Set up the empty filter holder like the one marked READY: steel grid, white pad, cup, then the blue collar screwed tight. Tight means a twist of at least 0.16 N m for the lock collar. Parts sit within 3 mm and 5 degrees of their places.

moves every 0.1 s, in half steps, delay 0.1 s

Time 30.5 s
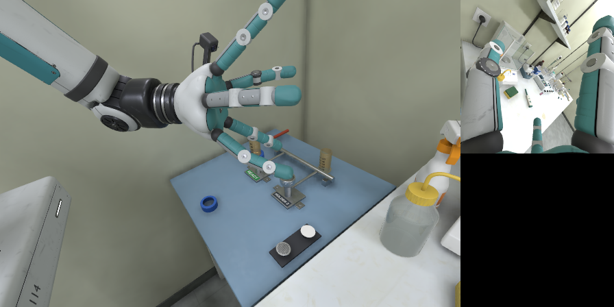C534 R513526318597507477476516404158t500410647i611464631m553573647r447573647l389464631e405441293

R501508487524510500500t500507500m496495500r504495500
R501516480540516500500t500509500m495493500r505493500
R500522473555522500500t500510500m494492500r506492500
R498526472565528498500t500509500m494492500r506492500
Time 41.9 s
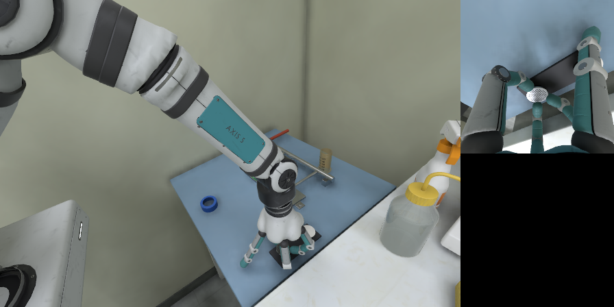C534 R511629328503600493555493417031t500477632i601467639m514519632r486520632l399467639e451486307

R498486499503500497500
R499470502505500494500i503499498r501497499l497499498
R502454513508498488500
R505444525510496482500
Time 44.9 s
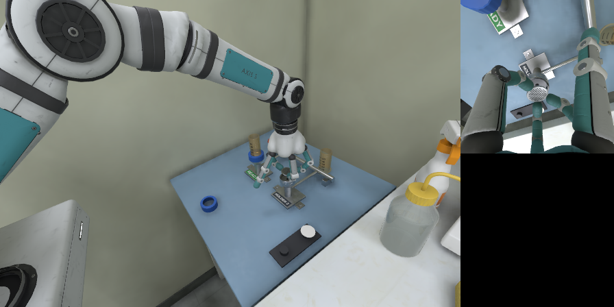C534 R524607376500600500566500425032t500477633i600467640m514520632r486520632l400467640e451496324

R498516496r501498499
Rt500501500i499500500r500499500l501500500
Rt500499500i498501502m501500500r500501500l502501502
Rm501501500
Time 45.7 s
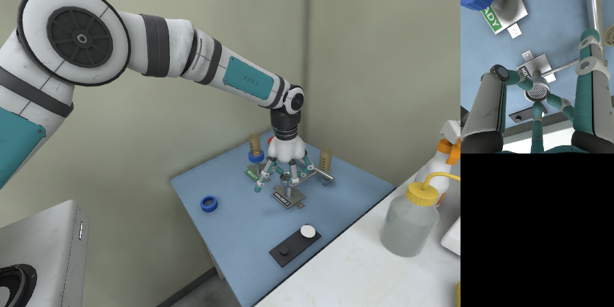C534 R524611376500600500566500425035t500475633i600468640m515521632r485521632l400468640e452497324

Rr499501500
Rt500499500i506498496l494498496
Ri509497493l491497493
Ri509497492l491497492
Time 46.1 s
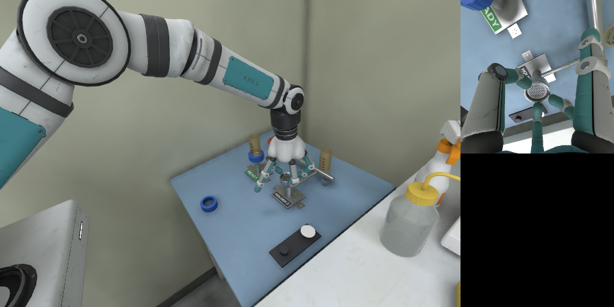C534 R524611376500600500566500425040t500472633i602467639m516523633r484523632l398467639e452497324

Ri507498494l493498494
Ri504499497l496499497
Ri504499497l496499496
R500496497t500499500i503499497m501501500r499501500l497499497
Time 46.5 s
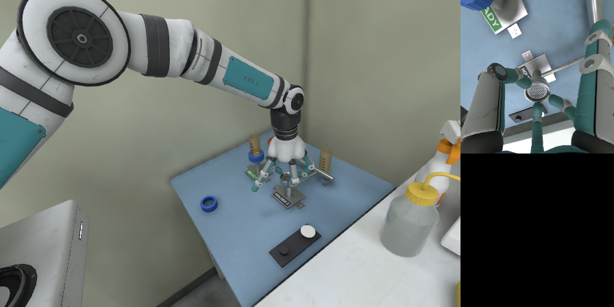C534 R524611376500600500566500425040t500472633i609465632m516523633r484523632l391465632e452497324

R500480497503500497500
R499462492505502491500i503499497
R499452467509504484500
R503454444514508478500
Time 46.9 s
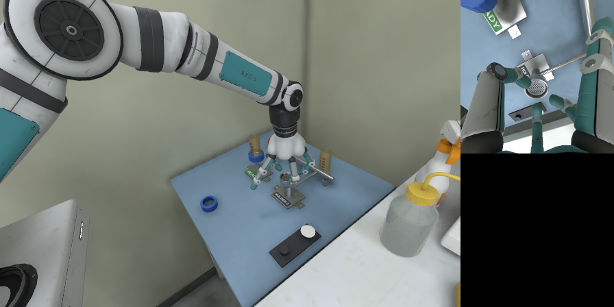C534 R525607376503600501566499424043t500471633i610464632m517524633r483524632l388464630e450494323

R506472426515510473500
R508494414512512474500
R509518413510514479500
R510538416505516488500
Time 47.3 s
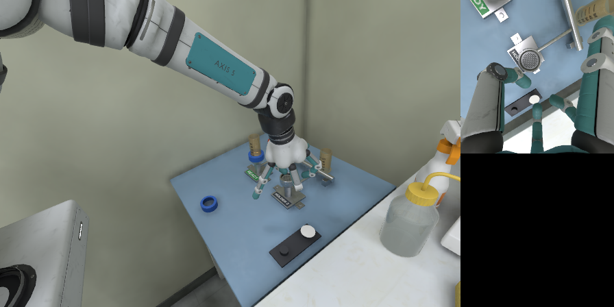C534 R527601359524596511558495419043t500471633i612464630m517524633r483524632l388464630e442479310

R510554424493514505500
R508562436486512519500
R508562451486510525500
R506556463489508522500
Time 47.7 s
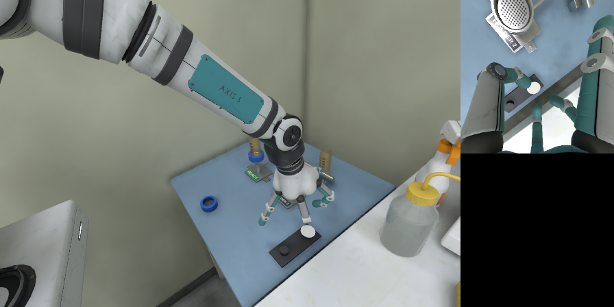C534 R529612345521598506551494414043t500471633i612464630m517524633r483524632l388464630e447483309

R504542474491504516500
R500530484494502510500
R499516492496502505500
R500506494497502503500
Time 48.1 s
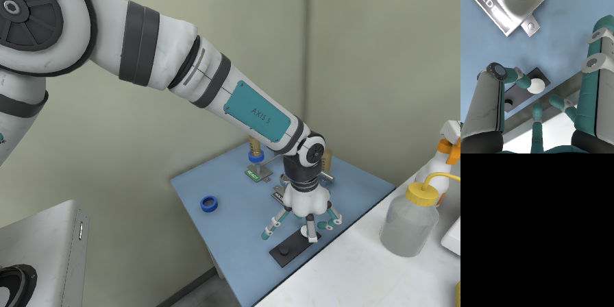C534 R529622339508600498548495412043t500471633i612464630m517524633r483524632l388464630e455491310

hold
hold
hold
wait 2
R498508499497496503500
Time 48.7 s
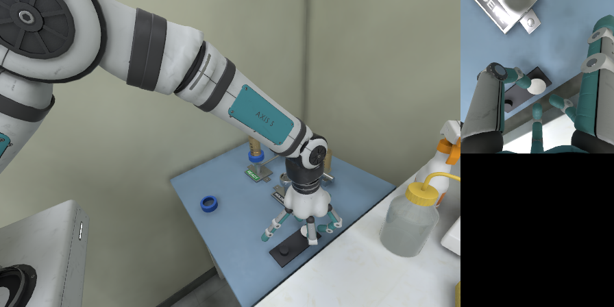C534 R530623338506600497547494412043t500471633i612464630m517524633r483524632l388464630e456492310

R498518499496494505500
R500522500496496505500
R497520500497498503500
R497512500
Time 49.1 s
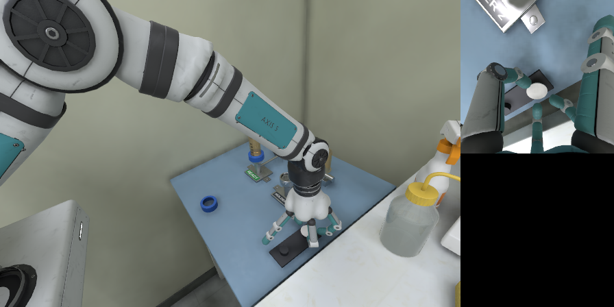C534 R529628339503600494550493414043t500471633i612464630m517524633r483524632l388464630e459496312

R498502499
hold
Rt500503500i501499499m499498500r501499500
Rt500506500m497496500r503496500
Rm497496500
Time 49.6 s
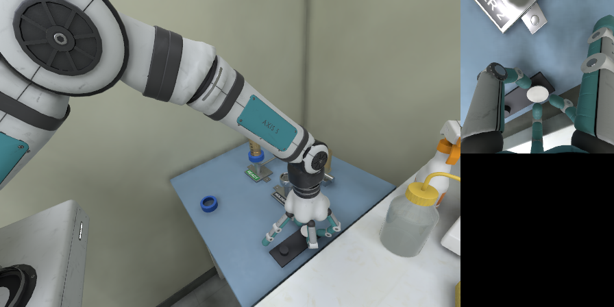C534 R529629339503600494550493414042t500471633i612464630m517524633r483524632l388464630e459497312

Rt500505500m497496500r503496500
Rt500505500m497496500r503496500
Rt500500499m500499499r500499499
Rt500502497i498501502m498497498r501498498l504501503
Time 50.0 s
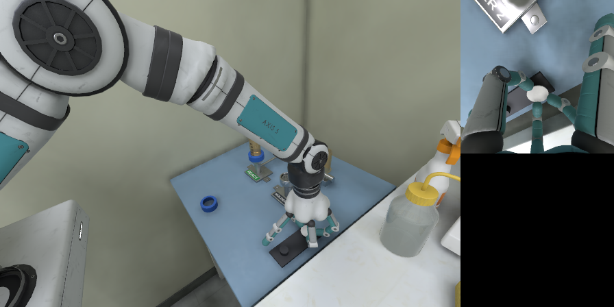C534 R529628339503600494550493414032t500477634i612463629m514520633r486520633l388464630e459497312

Ri495502505l506502505
Rt500504498i493503506m498497498r502498499l506502505
Rt500503499i493502506l506502505
Ri494502505l506502505
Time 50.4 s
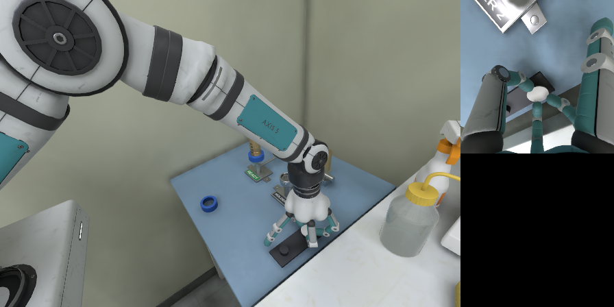C534 R529628339503600494550493414031t500477632i608465634m514520633r486520632l393465634e459497312

Ri495502504l506502504
Ri498501502l506502504
R500498497l506502504
R498484499501498498500l506502503
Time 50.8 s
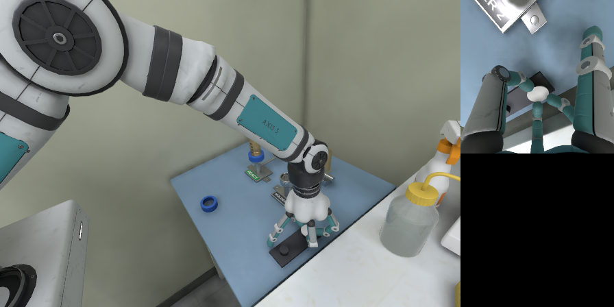C534 R529628339503600494550493414031t500478632i602467638m514520633r486520632l400468639e459497312

R497470500503494497500
R496454510505488491500
R494446522506482487500
R493444539509476484500
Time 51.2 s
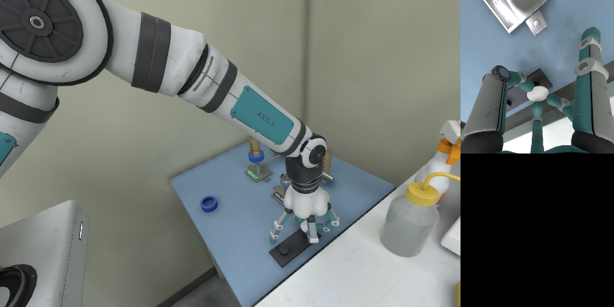C534 R529623340507600496554493416031t500478632i601467639m514520633r486520632l406470642e456492311

R489446552509472484500
R489450565508468488500
R489452570504466495500
R492458573499466504500
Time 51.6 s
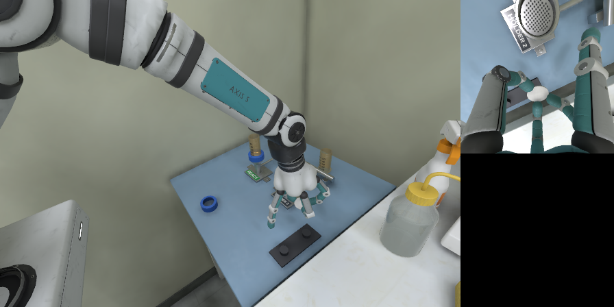C534 R527610353518598505572491431031t500478632i601467639m514520633r486520632l406470642e446484312

R492466570494470513500
R492474564491472519500
R492478562491474519500
R493486547494480513500
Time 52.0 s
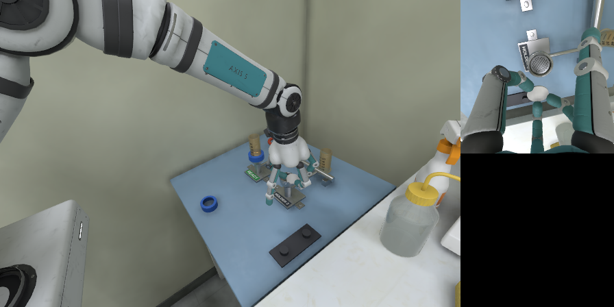C534 R526604367508600504585495448031t500478632i601467639m514520633r486520632l406470642e447487318

R495492533496486510500
R497496516498492506500
R498498506
hold
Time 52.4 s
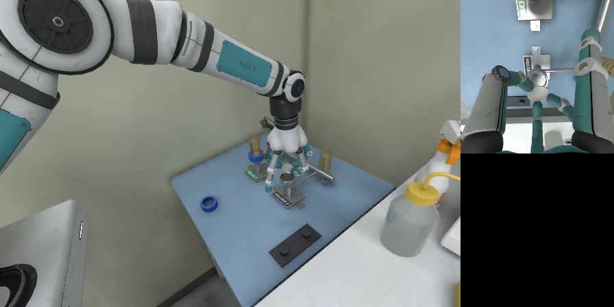C534 R524602375500600500591500458031t500478632i601467639m514520633r486520632l406470642e450493322

Rt500502500m497496497r502497498l501500501
R500498497
hold
R500500497
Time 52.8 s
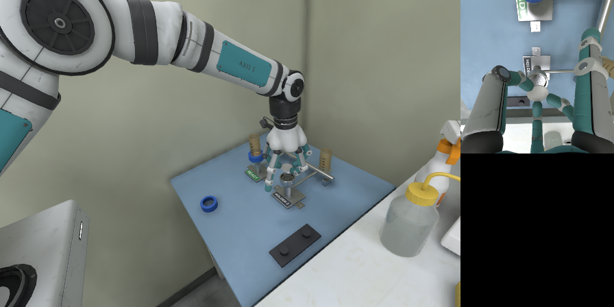C534 R524602376500600500591500458031t500477633i601467639m514520632r486519632l407470643e450493323

R500512497
R497524497500498500500t500503498i501499499m499499500
R497528497m500499501r501499500
R500524497500500500500t500502501i512496490m500500503r500499502l480493486
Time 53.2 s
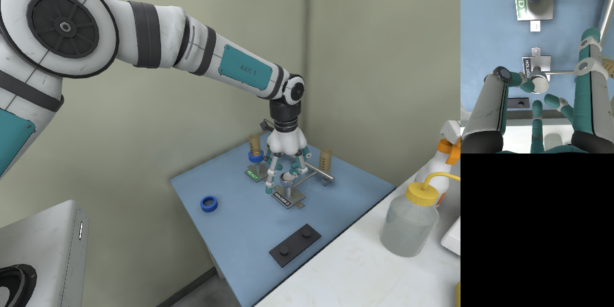C534 R524605376500600500591500459025t500480632i601467639m512516630r488517631l407470643e451494323

R500520497t500503502m499498502r501498502
R498516496t500503501m498497501r502497501
Rt500505500m497496500r503496500
R500502497t500505500m497496500r503496500
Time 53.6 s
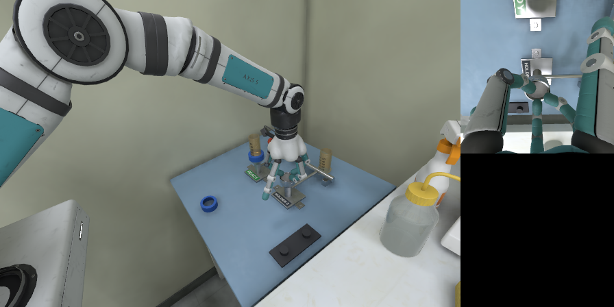C534 R524610376500600500591500459020t500483633i611464631m511515633r489515633l389464631e452497324

Rt500505500m497496500r503496500l499500499
Rt500505500m497496500r503496500
Rt500505500m497496500r503496500
Rt500505500m497496500r503496500
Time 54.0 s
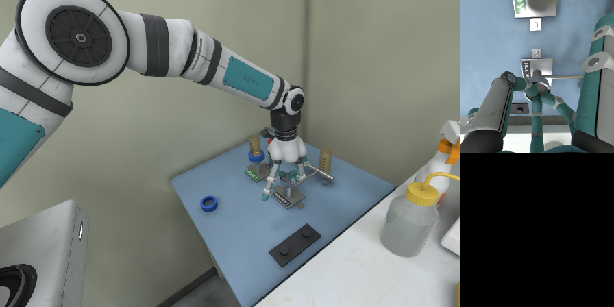C534 R524611376500600500591500459008t500490633i613463629m508510633r492510633l387463629e452497324

R500494497t500495500m501501500r499501500
R500482497t500490500m503505499r497505499
R500470497t500488500m505509499r495508499
R497468497t500489500m506510500r494509500
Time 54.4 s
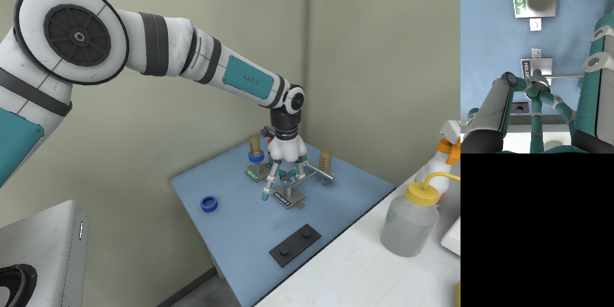C534 R524609376500600500591500459012t500485633i613463629m508511633r491511632l387463629e451496324

R497474497t500489500m507510500r493510500
Rt500491500m506508500r495508500
R500496497
hold
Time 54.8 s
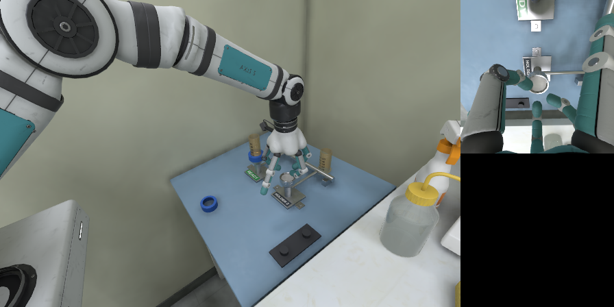C534 R524604376500600500591500459036t500474633i613463629m515521632r485521632l387463629e450494323

hold
Rt500499501m501501501r499501501l501500501
Rt500490508i495502504m506508508r494508508l505502505
Rt500472515i486505511m518524516r482525516l514505511
Rt500451514i478507515m529540514r470540514l522507515
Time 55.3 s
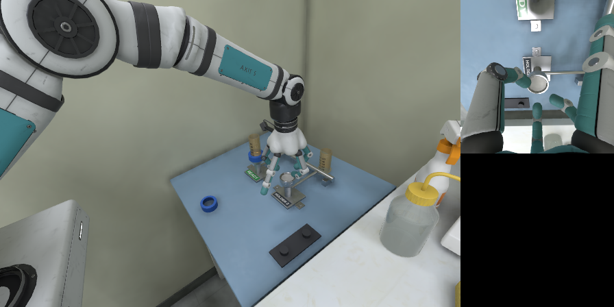C534 R524605375500600500591500459046t500468635i611464631m519526635r482525635l388464630e450494323

Rt500456506i479507512m528538505r472539505l522507513
Rt500470498
Rt500486497i493502503m508512497r491512497
hold
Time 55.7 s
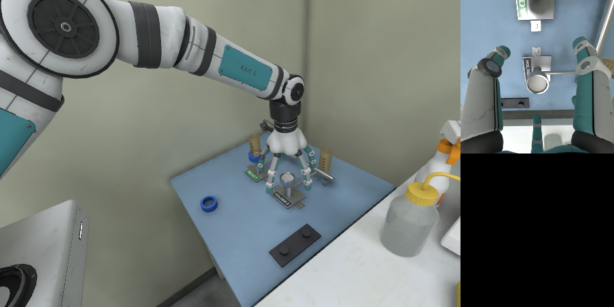C534 R524605375500600500591500459151t500417648i588472646m549568648r451568648l412471646e450494323

Rt500497499
R503494500501498498500t500507500i497501500m499499500r501498500l503501500
R513484506504494495500t500511500i494502500m497495500r504495500l506502500
R528474516506490490500t500511500i492503500m495493500r506493500l508503500
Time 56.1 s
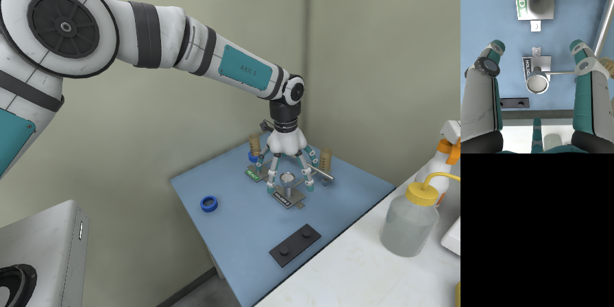C534 R525604376500600500591500459158t500412647i585473647m552572647r448572647l415472647e450494323

R546464529509486484500t500508500i491503500m494492500r506492500l509503500
R561462540513480479500t500506500i490503500m494492500r506492500l510503500
R570468545513478476500t500505499i490503499m494492499r506492499l510503499
R574478549514478475500t500504499i490503499m494492499r506491499l510503499
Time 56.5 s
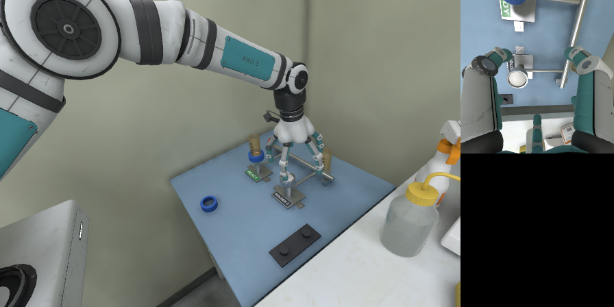C534 R534598382511599508595492469136t500425647i573476647m545562647r455562647l427476647e451495323

R575490551512478474500t500505500i490503500m494492500r506491500l509503500
R574502549511478472500t500506500i490503500m494492500r506491500l510503500
R568512543509480474500t500507500i489503500m494491500r507491500l510503500
R558518537508482478500t500508500i489504500m494491500r507491500l511504500
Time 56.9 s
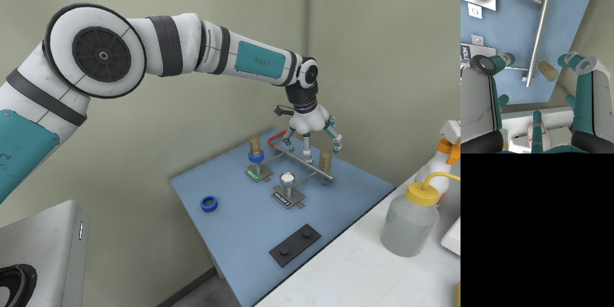C534 R551596394527594519596476484114t500432647i561480646m538552647r463551647l439480647e455503326

R545520528506486484500t500508500i489504500m494491500r507491500l511504500
R530518518502492489500t500508500i489504500m493491500r507491500l511504500
R515510507t500508500i489503500m493490500r507491500l511503500
R503502503501498498500t500509500i489503500m493490500r507490500l511503500
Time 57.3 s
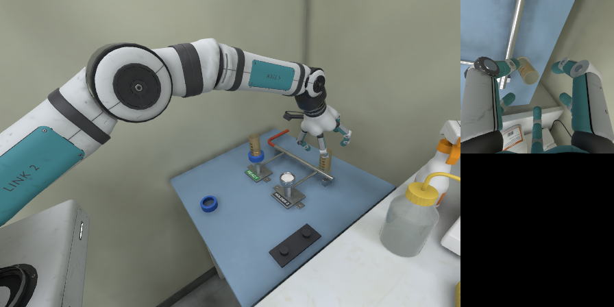C534 R562600401536590525593465493090t500442646i548485646m530541647r471540646l452485647e459514329

Rt500510500i496501500m497496500r503496500l505501500
R500498497t500510500i496502500m497496500r503496500l505502500
Rt500511500i496501500m498497500l504502500
Rt500501499m497497499r502497499l504501499
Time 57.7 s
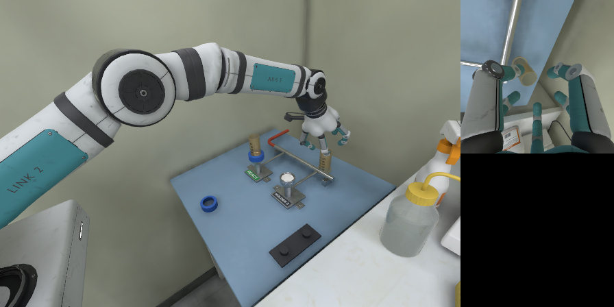C534 R563601402536590526593464494069t500454647i539487646m524533647r477533647l461487647e460515329

R498498496t500501500i500500501m499499500r500499500l501500500
Rt500503500i499500500m499499500l501500500
hold
Rt500499500i498501500
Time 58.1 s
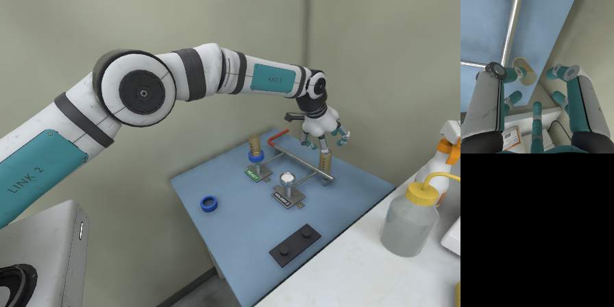C534 R563601402536590526593464493062t500459646i537488647m522531647r478531646l464488646e460515329

R498502496t500499500i500501500
R498514496500500497500t500501500i499501500m499499500r501499500l501501500
R497526495t500506499i494502498m496495498r504495498l506502498
R498534496t500508498i490503497m494491497r506491497l510503497
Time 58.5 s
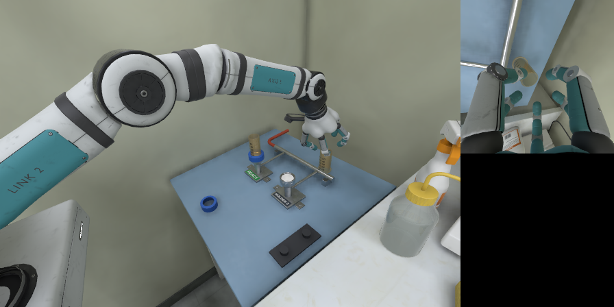C534 R563602401537589525593464493061t500460646i535489647m522530647r478530646l465488646e460515329

R498536496t500500501i499500500m500499500r500500501l500500501
R498538496t500501502i501499502m501501502r500501502l499500502
R497534497t500499501i501500501m501501501r500501501l499500501
R498524496i501500501m501501501r500500501l500500501
